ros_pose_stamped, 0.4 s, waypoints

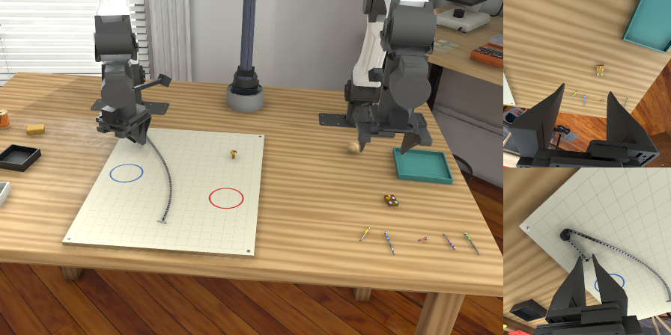R 280 -216 26, 1 1 -100, 37 93 1, 19. L 400 297 118, 4 1 -100, 0 100 1, 75. Camera 1265 92 622, -83 -4 -55, -8 100 3
right_pose: {position: {x: 0.2796, y: -0.2159, z: 0.0260}, orientation: {x: 0.188, y: 0.982, z: 0.005, w: 0.002}}
right_gripper: {position: 0.0188}
left_pose: {position: {x: 0.3999, y: 0.2966, z: 0.1176}, orientation: {x: 0.000, y: 1.000, z: 0.004, w: 0.022}}
left_gripper: {position: 0.0750}

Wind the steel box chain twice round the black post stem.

right_pose: {position: {x: 0.2432, y: -0.1773, z: 0.0255}, orientation: {x: 0.217, y: 0.976, z: 0.012, w: 0.005}}
right_gripper: {position: 0.0146}
